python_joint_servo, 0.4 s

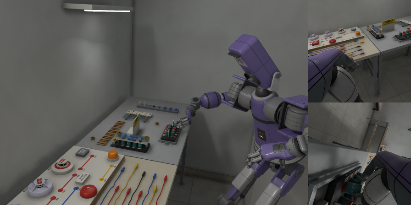R joints 140 143 -127 116 133 -48 -165, 298 -438 876, 90 -15 -42, 11 99 -12, 9, tips 14 30 124, 15 62 125, 7 45 62, -10 44 56. L joints 116 96 -73 115 129 -73 -13, 361 297 1062, -27 -32 -91, -76 65 0, 96, tips 15 12 123, 21 -106 124, 4 -106 125, -13 -107 122. Torso joints 398. Base. Camera 1111 842 1582, -42 -84 -35, -90 43 5
right.servo_j([2.449, 2.489, -2.218, 2.030, 2.319, -0.833, -2.886])
right.gripper.move(0.009)
right.move_thumb(0.014, 0.030, 0.124)
right.move_index(0.015, 0.062, 0.125)
right.move_middle(0.007, 0.045, 0.062)
right.move_ring(-0.010, 0.044, 0.056)
left.servo_j([2.018, 1.672, -1.277, 2.005, 2.260, -1.282, -0.231])
left.gripper.move(0.096)
left.move_thumb(0.015, 0.012, 0.123)
left.move_index(0.021, -0.106, 0.124)
left.move_middle(0.004, -0.106, 0.125)
left.move_ring(-0.013, -0.107, 0.122)
torso.move(0.398)
base.move(0.000, 0.000, 0.000)

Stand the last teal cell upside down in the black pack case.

right.servo_j([2.466, 2.432, -2.229, 1.944, 2.396, -0.904, -2.815])
right.gripper.move(0.000)
right.move_thumb(0.015, 0.040, 0.122)
right.move_index(0.016, 0.054, 0.123)
